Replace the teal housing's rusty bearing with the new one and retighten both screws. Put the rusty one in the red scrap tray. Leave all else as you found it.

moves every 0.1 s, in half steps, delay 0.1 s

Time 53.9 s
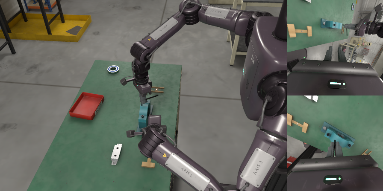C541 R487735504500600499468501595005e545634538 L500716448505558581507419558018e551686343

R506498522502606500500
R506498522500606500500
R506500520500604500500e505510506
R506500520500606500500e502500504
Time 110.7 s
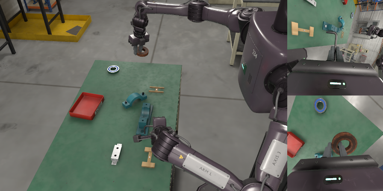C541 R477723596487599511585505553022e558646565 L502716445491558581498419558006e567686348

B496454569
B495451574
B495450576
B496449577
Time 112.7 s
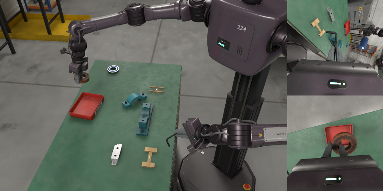C541 R404723536483599500530505595022e484646563 L521716435441558557461419543006e634686406

hold
hold
hold
hold
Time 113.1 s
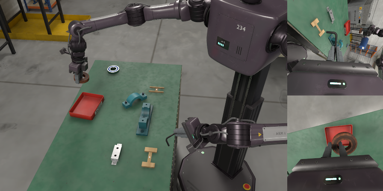C541 R404723536483599500530505595022e484646563 L520716436441558556461419543006e634686406

hold
R506494501
Re497504490 Le492506497
R506494499e497508490 L504496500e490512495
Re497510490 L504496500e490514495
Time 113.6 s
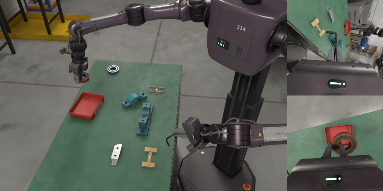C541 R404723536483599500530505595022e484647563 L520716436441558556461419543006e634687406

Re497510490 Le490514495
Re497514490 Le490518495
Re495516490 Le487522493
Re495516490 Le487524491
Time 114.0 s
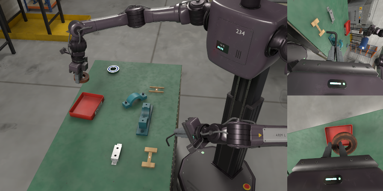C541 R404723536483599500530505595022e484650564 L520716436441558556461419543006e633690405

R504492500e495516488 Le487524491
Re497510488 L504496500e485524491
Re497500490 Le485526491
Re495498492 Le483526491
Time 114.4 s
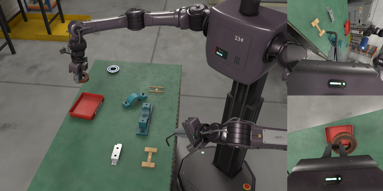C541 R404723536483599500530505595022e483653564 L520716436441558556461419543006e632696403

Re497500490 Le483526491
Re497500488 Le483526491
Re499502486 Le483524491
Re499502486 Le483522491
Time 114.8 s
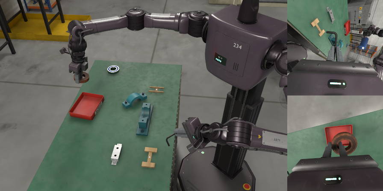C541 R404723536483599500530505595022e483653565 L520716436441558556461419543006e630702402

R506496499e499502486 Le483520491
Re499502486 Le485520493
Re499504484 L504500500e485516493
Re499504484 Le488514495
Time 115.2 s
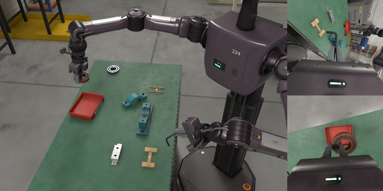C541 R404723536483599500530505595022e483653564 L520715436441558556461419543006e628707400

Re499502486 Le490512497
R506496499e499502486 Le490508497
hold
hold
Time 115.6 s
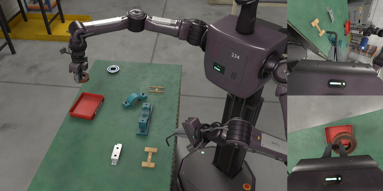C541 R404723536483599500530505595022e484654564 L520716436441558556461419543006e626709399

hold
hold
R506510499
R506526497e497508488
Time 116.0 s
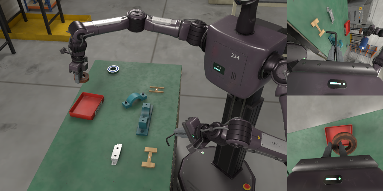C541 R404723536483599500530506595022e484654564 L520716436441558556461419543006e626709399

R506548497e497508490
R506562497e497514494
R508572497500498500500e495524492
R506576497e493534487
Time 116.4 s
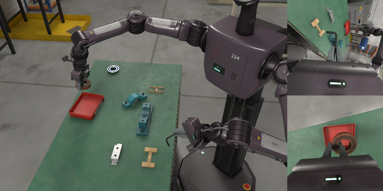C541 R404736535483599500530505595022e484656564 L520716436441558556461419543006e626710399

R506576497
R506574497500498502500
R506572497
R506568497
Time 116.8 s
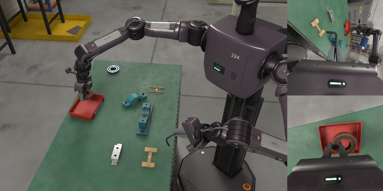C541 R404754535483599499529506596022e483664563 L520716436441558556461419543006e626709399

R506558497502500500500
R506548499
R506534501
R506520501
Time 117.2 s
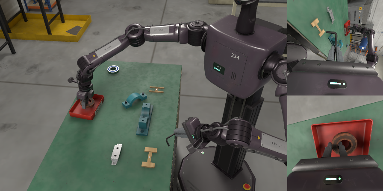C541 R404768534483599500529505596022e482671559 L520716436441558556461419543006e626709399

R504510500
R504506502500500500514
R504502502
hold
